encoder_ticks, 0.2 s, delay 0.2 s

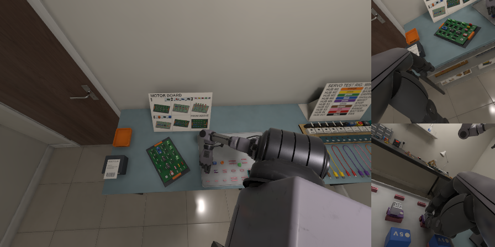R joints -17 27 76 89 -96 -116, 139 -282 27, -22 46 -86, -10 87 49, 0, tips 13 40 124, 22 61 127, 5 50 123, -12 42 56, -28 39 51. L joints 4 47 139 74 -100 -6, 346 279 370, -23 8 -97, -55 81 20, 96, tips 15 12 123, 26 -105 124, 5 -106 125, -16 -106 122, -40 -102 103. Torso joints 660. Base. Head -64 60. Camera 189 -60 936, 22 -45 -87, -90 -44 0
1860,2360,2913,3063,952,726,0,13,40,124,22,61,127,5,50,123,-12,42,56,-28,39,51,2088,2580,3632,2893,910,1983,96,15,12,123,26,-105,124,5,-106,125,-16,-106,122,-40,-102,103,660,0,0,2048,1319,2732

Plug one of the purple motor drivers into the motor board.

1763,2367,3093,2974,1067,794,0,21,73,107,20,33,114,5,42,119,-12,43,56,-27,40,51,2088,2581,3632,2894,911,1984,96,15,12,123,26,-105,124,5,-106,125,-16,-106,122,-40,-102,103,660,0,0,2048,1320,2732
